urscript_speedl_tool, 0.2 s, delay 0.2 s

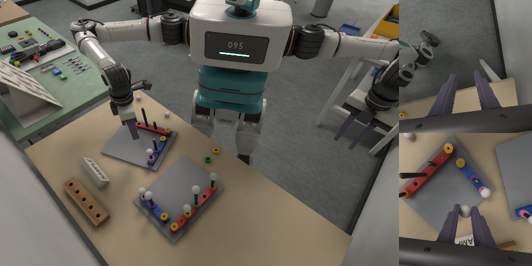R -243 648 533, -1 100 0, 34 0 -94, 25. L 477 576 442, 0 100 0, 66 0 -75, 37. Base. Camera 804, 0 77 63, 100 0 0

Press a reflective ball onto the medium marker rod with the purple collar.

speedl(in_tool([0.069, 0.021, 0.037, 0.00, 0.00, 0.00]), a=5) # right
rq_move(255) # right
speedl(in_tool([0.000, 0.000, 0.000, 0.00, 0.00, 0.00]), a=5) # left
rq_move(180) # left
set_base([0.000, 0.000, 0.00])
